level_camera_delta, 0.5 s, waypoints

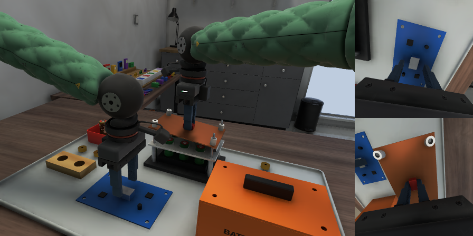R 46 252 577, 0 100 0, 37 0 93, 18. L -103 343 427, 0 100 0, -37 0 -93, 50. Camera 389, 2 38 92, 100 -5 0

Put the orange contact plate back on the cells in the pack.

R500505500499500500493 L500500500
